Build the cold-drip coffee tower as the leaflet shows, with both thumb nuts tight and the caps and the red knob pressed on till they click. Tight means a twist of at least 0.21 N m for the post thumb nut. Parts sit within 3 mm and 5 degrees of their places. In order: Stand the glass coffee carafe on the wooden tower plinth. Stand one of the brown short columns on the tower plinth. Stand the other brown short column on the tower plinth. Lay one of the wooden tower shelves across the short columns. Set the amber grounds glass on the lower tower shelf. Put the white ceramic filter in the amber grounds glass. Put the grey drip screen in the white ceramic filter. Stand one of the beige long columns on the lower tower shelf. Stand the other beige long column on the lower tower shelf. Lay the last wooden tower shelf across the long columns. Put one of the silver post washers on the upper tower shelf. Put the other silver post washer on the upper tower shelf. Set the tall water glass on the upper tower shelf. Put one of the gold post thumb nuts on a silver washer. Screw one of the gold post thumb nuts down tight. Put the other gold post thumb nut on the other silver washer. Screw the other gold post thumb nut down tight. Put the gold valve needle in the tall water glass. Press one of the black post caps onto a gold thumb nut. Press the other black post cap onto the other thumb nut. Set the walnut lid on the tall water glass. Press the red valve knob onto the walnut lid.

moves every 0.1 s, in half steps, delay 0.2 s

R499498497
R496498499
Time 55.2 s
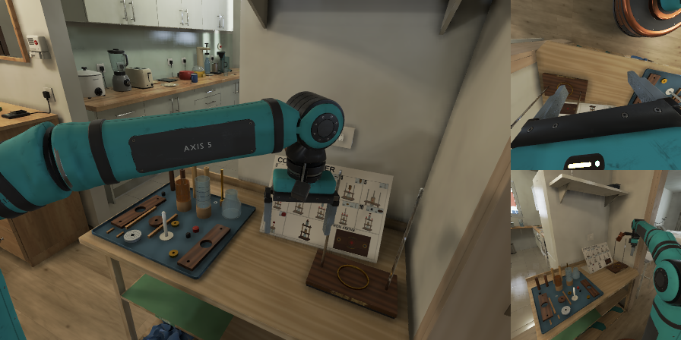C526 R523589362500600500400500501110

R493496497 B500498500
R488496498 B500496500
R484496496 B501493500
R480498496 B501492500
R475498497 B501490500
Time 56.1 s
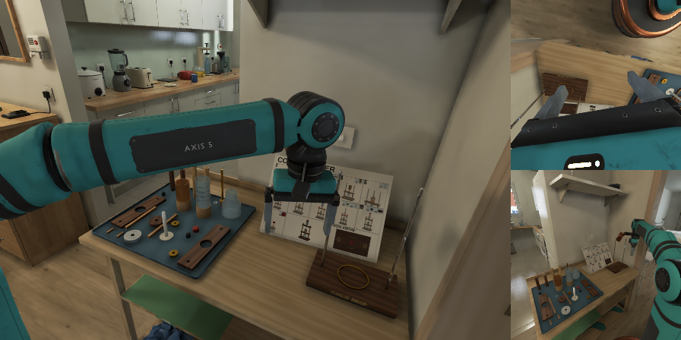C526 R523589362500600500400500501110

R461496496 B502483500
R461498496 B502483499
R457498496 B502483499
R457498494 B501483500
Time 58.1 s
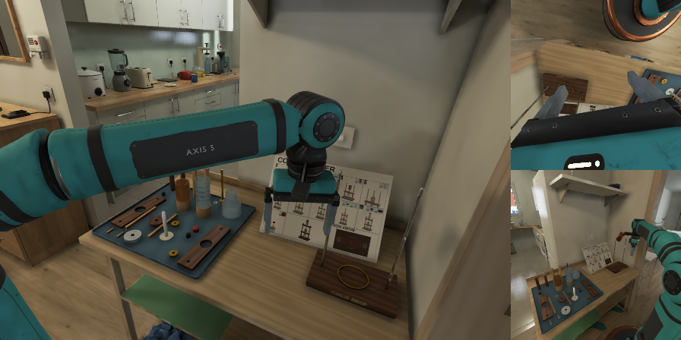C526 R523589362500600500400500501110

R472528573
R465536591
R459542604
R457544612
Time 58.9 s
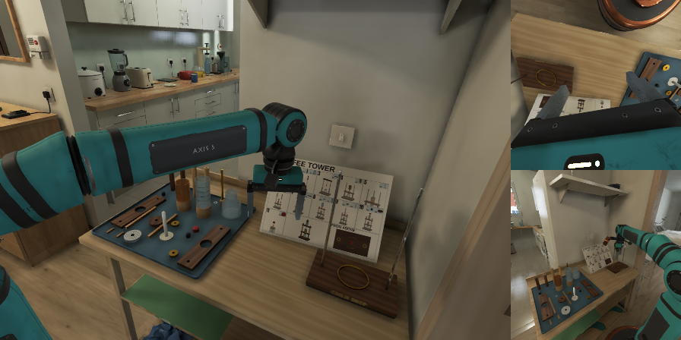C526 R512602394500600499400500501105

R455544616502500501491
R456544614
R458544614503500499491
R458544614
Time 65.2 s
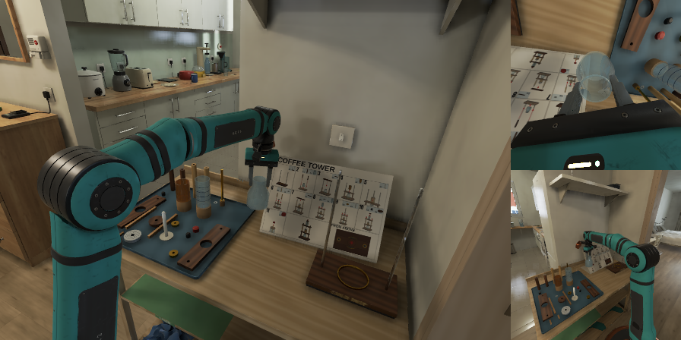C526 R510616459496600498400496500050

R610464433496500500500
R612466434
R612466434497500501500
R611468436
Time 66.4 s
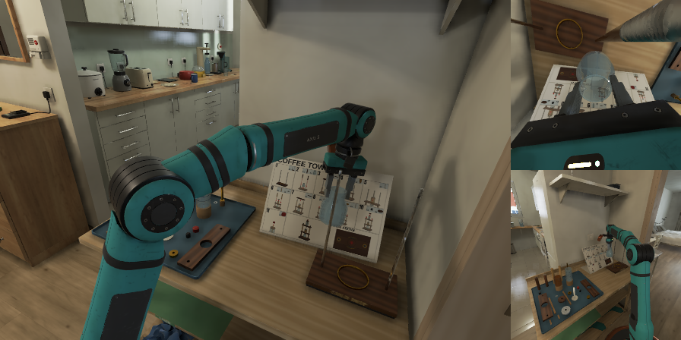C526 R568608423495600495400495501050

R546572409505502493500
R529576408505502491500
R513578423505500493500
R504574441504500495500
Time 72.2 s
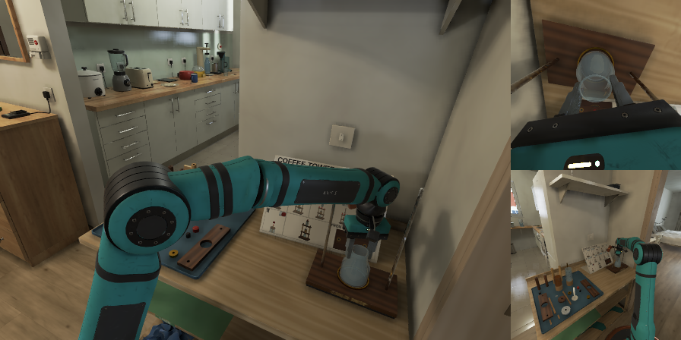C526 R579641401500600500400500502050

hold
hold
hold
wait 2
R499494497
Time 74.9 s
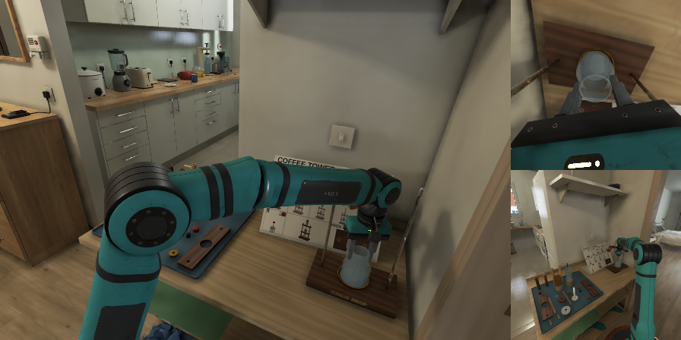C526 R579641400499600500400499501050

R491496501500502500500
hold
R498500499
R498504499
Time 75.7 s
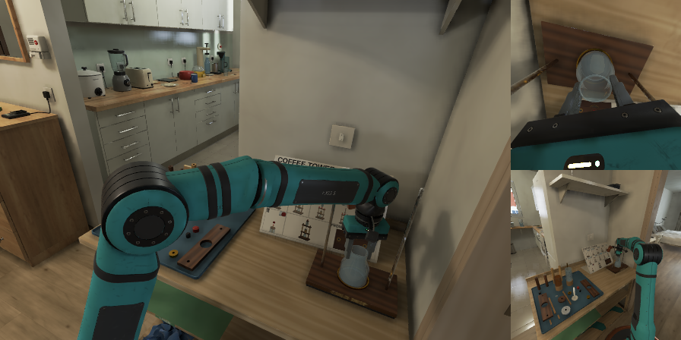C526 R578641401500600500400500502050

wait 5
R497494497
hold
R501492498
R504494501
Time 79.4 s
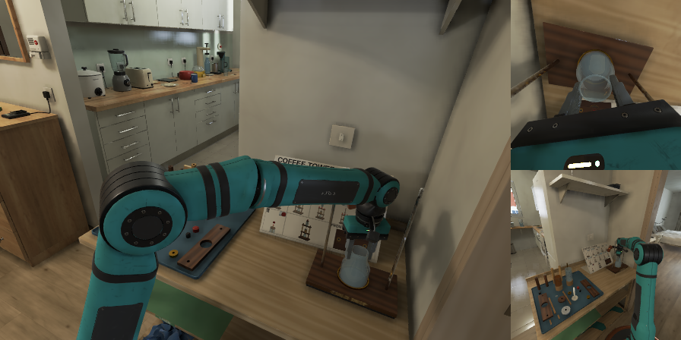C526 R578641400500600500400500501050

hold
hold
hold
hold
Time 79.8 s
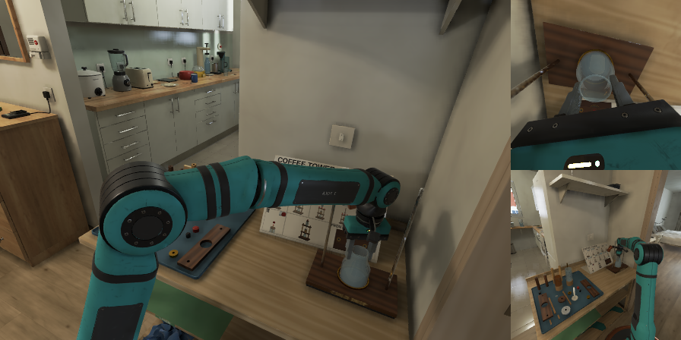C526 R578641400500600501400500501050

R497494497
R496492500
R496492505
R496494509497502501500
R496496509
hold
R497498501
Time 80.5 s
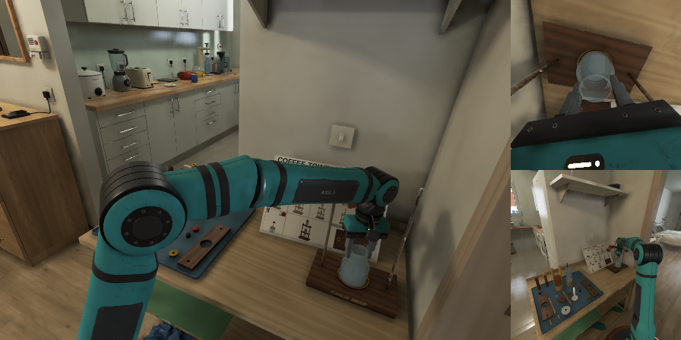C526 R578640401500600500400500501050

R499502497
R499506497
R498508499
R498496499
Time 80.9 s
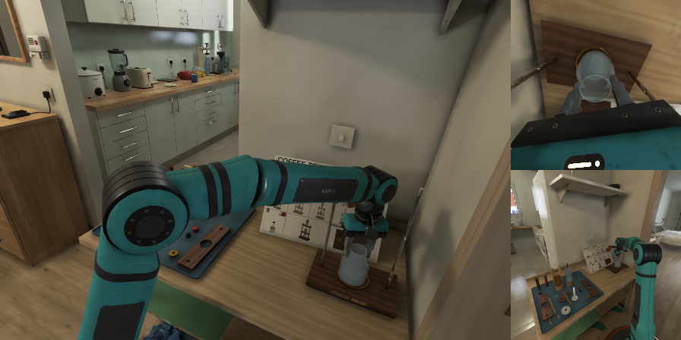C526 R578641402500600499400500502050

hold
hold
hold
hold
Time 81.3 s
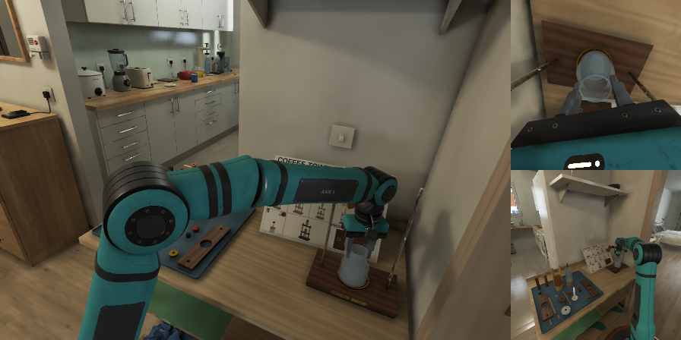C526 R578641402500600499400500502050

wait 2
R497494501
R498492499
R500492496502498501500
R504494491
R507496488504498501500
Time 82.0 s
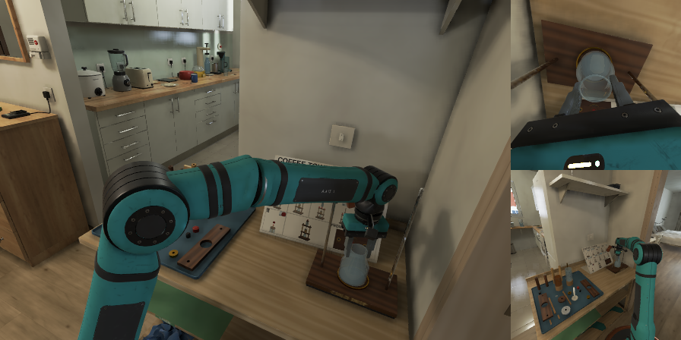C526 R578640402500600499400500502050

R508496490
hold
R500498496
R496502499
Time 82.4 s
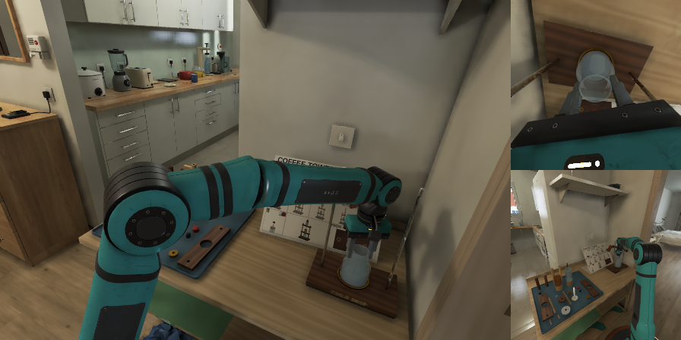C526 R579640400499600501400499501050

R496504499
R498506499
R499508497
R499510497
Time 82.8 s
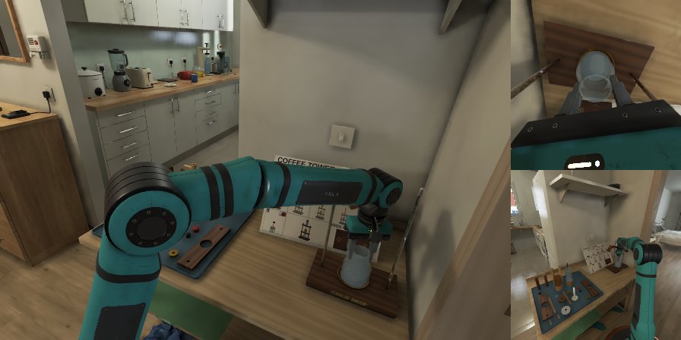C526 R579641400499600501400499501050

R499496497
hold
hold
R499496497
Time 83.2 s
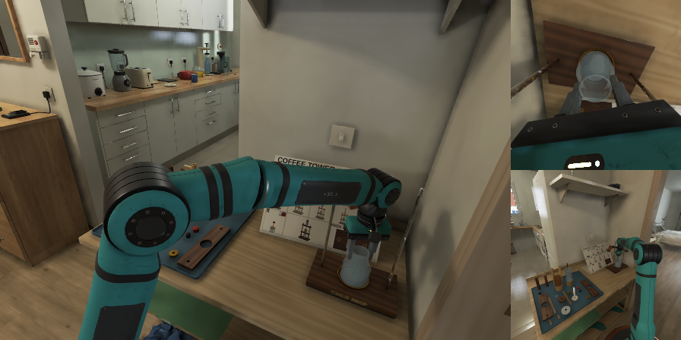C526 R579641400499600501400499501050

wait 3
R499494497
R498494499499502497500
R499494504
R497494507497502497500
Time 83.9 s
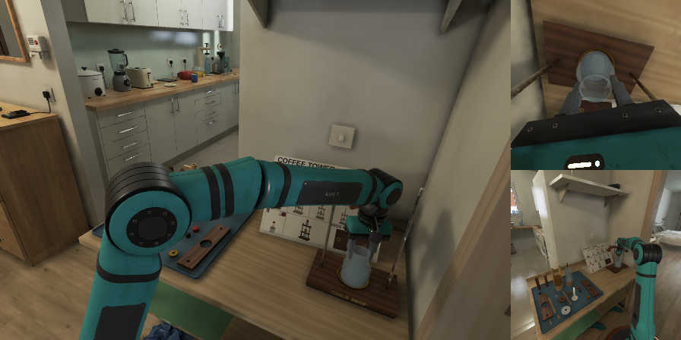C526 R579641400499600501400499501050

R496494509
hold
R497498501
R498502499
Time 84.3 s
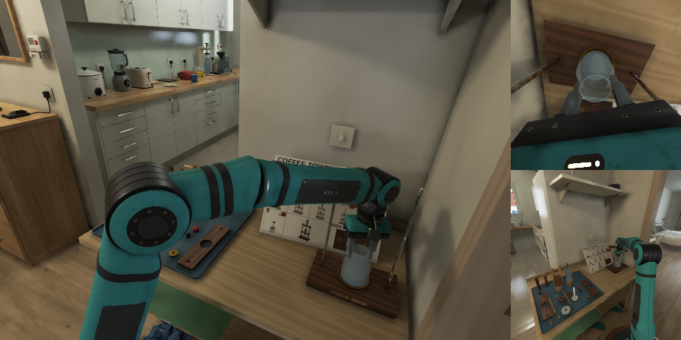C526 R579641402500600500400500502050

R499506497
R498510499
R498496499
hold
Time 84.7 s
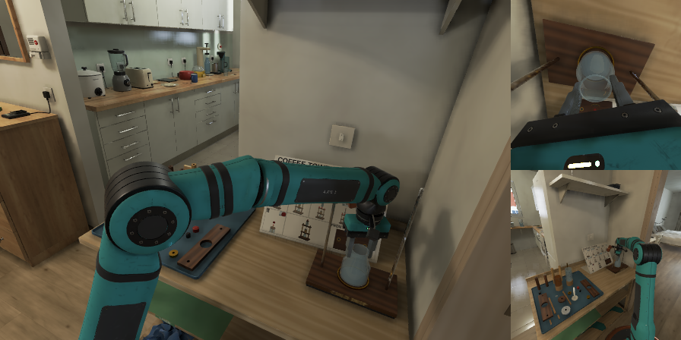C526 R579641401500600500400500502050

hold
hold
hold
hold
hold
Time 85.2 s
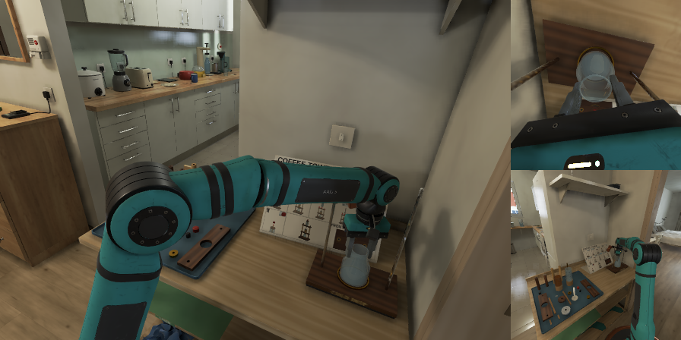C526 R579641402500600499400500502050

R500494500
hold
R501494498503500499500
R502494494
R504496495503498499500
R501496496
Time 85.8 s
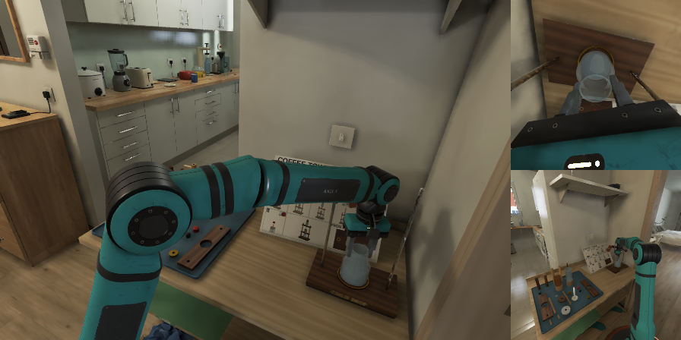C526 R579641402500600500400500502050

R499500497
R499504497
R499508497
R500512500
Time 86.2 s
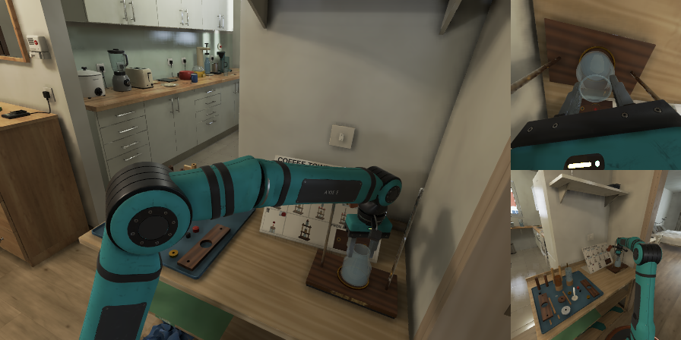C526 R580640401500600501400500501050

R500496500
hold
hold
R499496497
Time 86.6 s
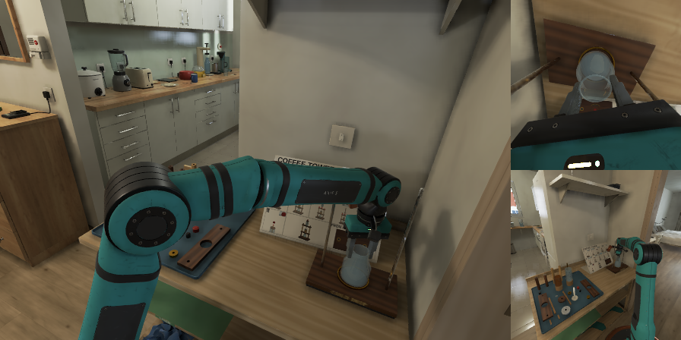C526 R580641401500600500400500501050

hold
hold
hold
R501494498
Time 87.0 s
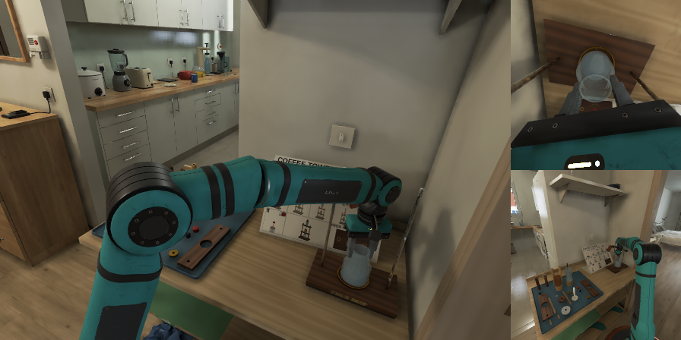C526 R580641401500600501400500501050

R499494497
R494494498501502498500
R489496496
R485496494
R486496492
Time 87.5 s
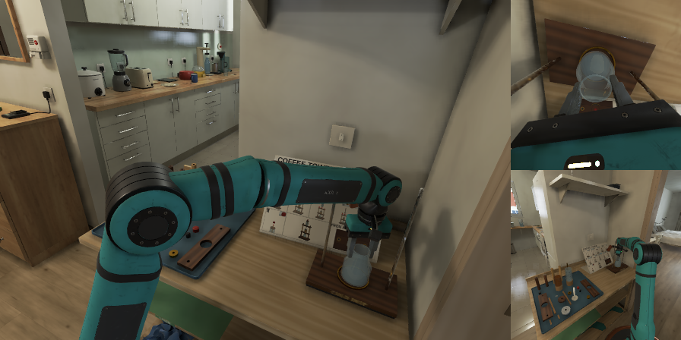C526 R579640401500600501400500501050

hold
hold
R498500499
R498504499
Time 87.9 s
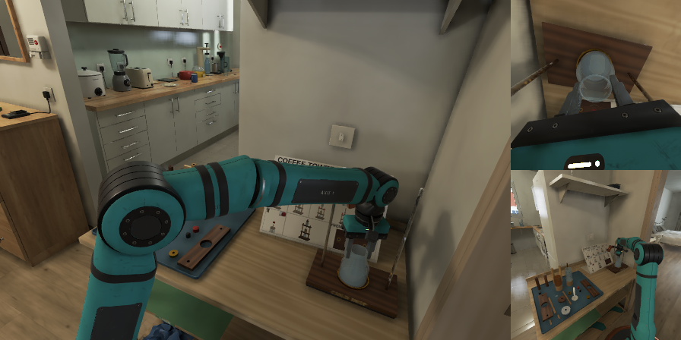C526 R578640400501600501400501502050

R498508499
R496512499
R496496499
hold
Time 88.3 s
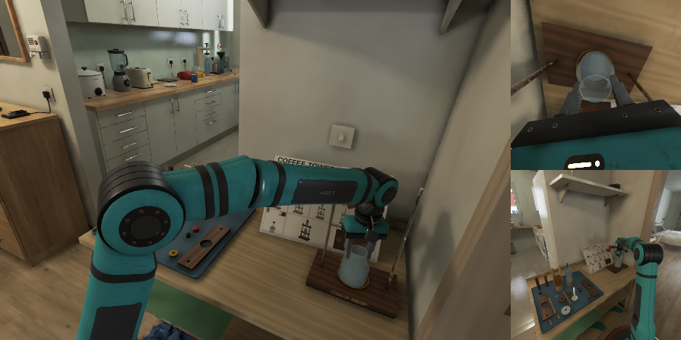C526 R578641401501600501400501501050

hold
R497494497
hold
hold
hold
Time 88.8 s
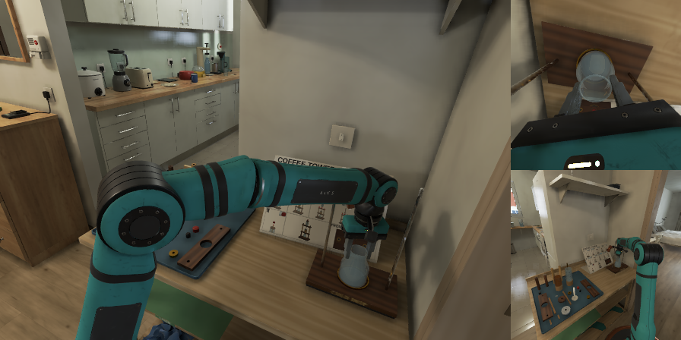C526 R578641400501600501400501502050

hold
R499494497
R503494497
R508494497
R512496496
R508496497499500502500
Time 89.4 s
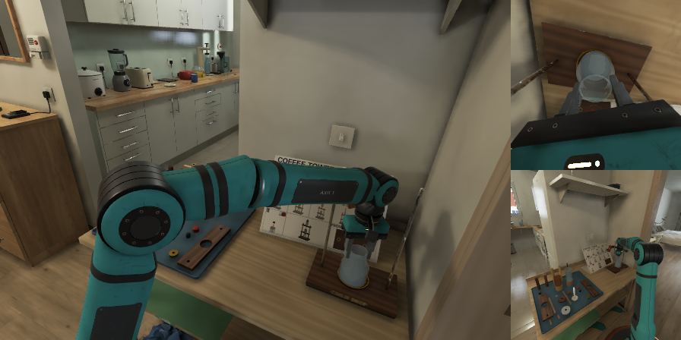C526 R578640400500600501400500502050

R503496497
R499500497
R499504497
R499508497
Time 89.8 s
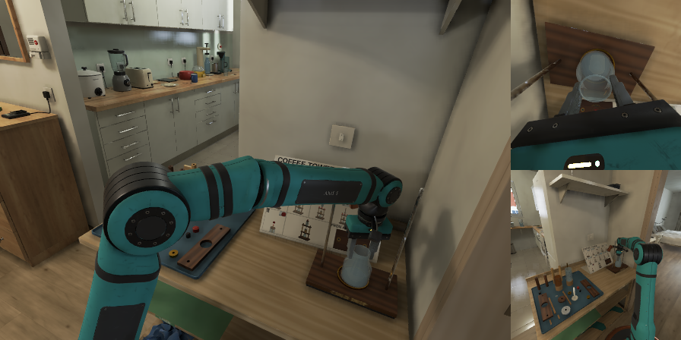C526 R580640400500600500400500502050

R501510498
R499496497
hold
hold
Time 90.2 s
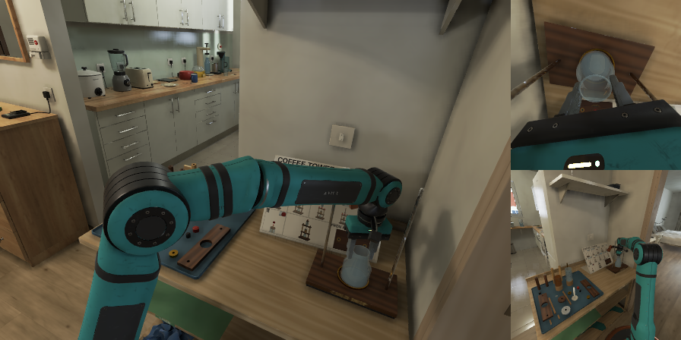C526 R579641400500600501400500501050

hold
hold
hold
hold
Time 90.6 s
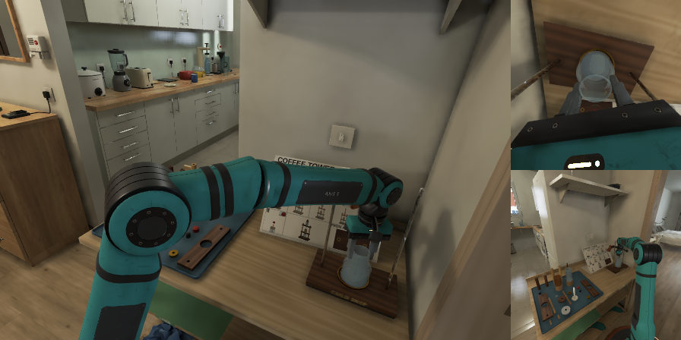C526 R579641400499600501400499502050

R499494497499500497500
R501494498
R499494502
R499496508
R498496512
R496496509501500498500
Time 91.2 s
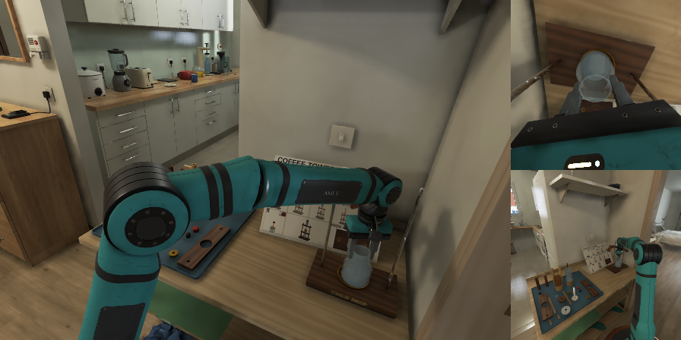C526 R580640400500600500400500502050

hold
R498500499
R498504499
R500508500
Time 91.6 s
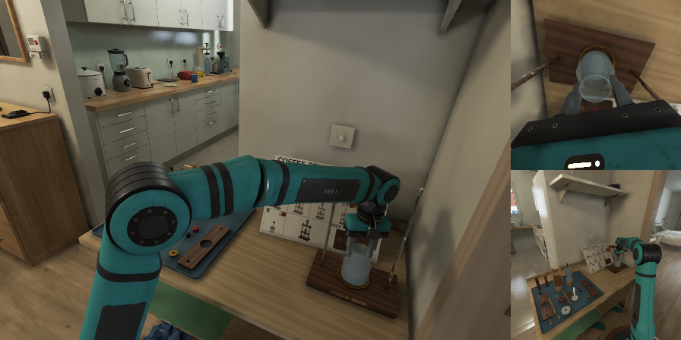C526 R579640402501600500400501502050

R500512500
R500496500
hold
hold
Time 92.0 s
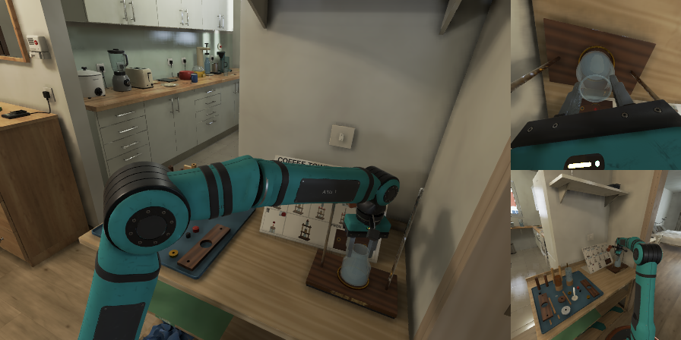C526 R579641402501600500400501502050

R498496499
hold
hold
hold
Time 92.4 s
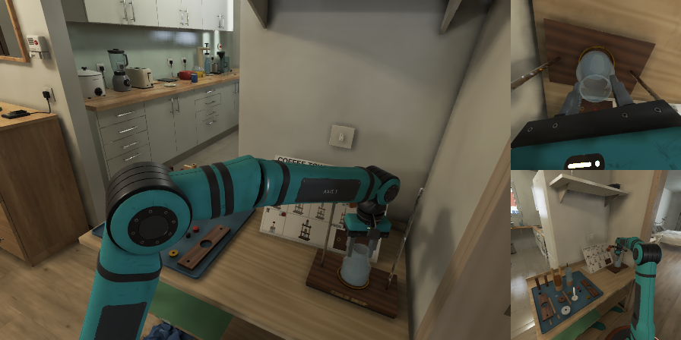C526 R579640402501600500400501502050

hold
R497494501
R492494499
R487494499
R486496499
hold
R496498499
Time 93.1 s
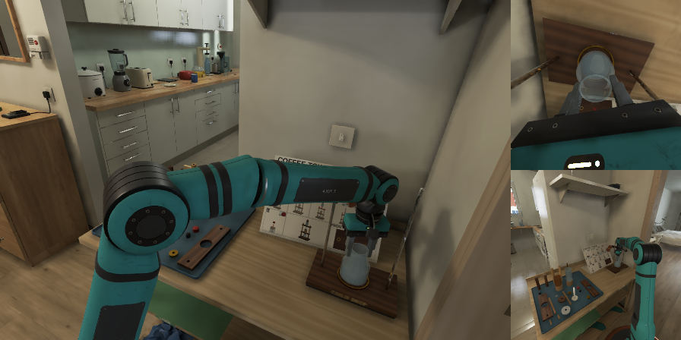C526 R578640402501600500400501502050

R496502499
R498508499
R498512499
R498496499
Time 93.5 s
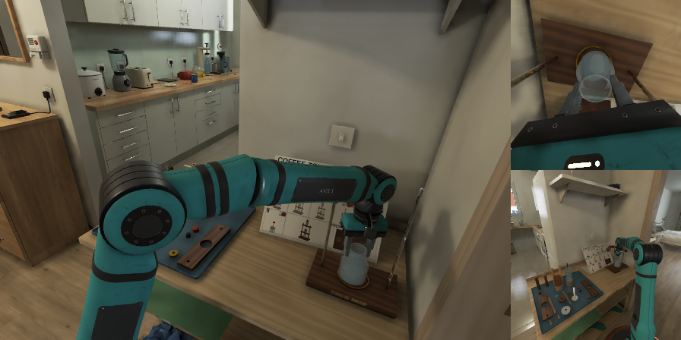C526 R578640402501600500400501502050

hold
hold
hold
hold
